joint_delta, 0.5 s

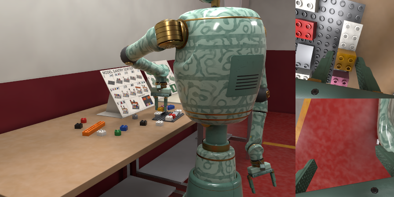R joints 7 21 -107 38 -152 28 -95, -33 -310 538, -26 -14 -96, 30 93 -21, 110. L joints 76 11 -105 80 100 -83 43, 441 30 909, 0 0 -100, 80 59 0, 42. Torso joints 441. Base. Camera -1037 937 1301, 86 -48 -19, -49 -87 -1

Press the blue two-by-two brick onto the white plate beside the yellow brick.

R500500500501498502501500 L540579497622512480556503 B500500500
